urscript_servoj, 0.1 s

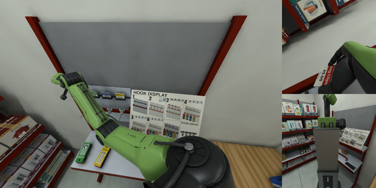R joints 57 -9 76 -63 -34, 783 -71 605, 61 -19 -77, 73 51 46, 37, tips 16 9 125, 15 78 126, 6 44 65, -10 43 57. Torso joints 938. Base. Head -44 38. Camera 112 -60 926, 56 -55 -62, -70 -71 0
servoj([0.9874, -0.1609, 1.3350, -1.1031, -0.5900])
rq_move(157)
set_thumb([0.016, 0.009, 0.125])
set_index([0.015, 0.078, 0.126])
set_middle([0.006, 0.044, 0.065])
set_ring([-0.010, 0.043, 0.057])
set_torso([0.938])
set_base([0.000, 0.000, 0.0000])
set_head([-0.7753, 0.6642])

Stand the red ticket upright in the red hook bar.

servoj([1.0882, -0.1619, 1.1803, -1.2287, -0.6533])
rq_move(198)
set_thumb([0.016, 0.017, 0.125])
set_index([0.016, 0.071, 0.124])
set_middle([0.006, 0.045, 0.065])
set_base([0.000, 0.000, -0.0004])
set_head([-0.7737, 0.6647])
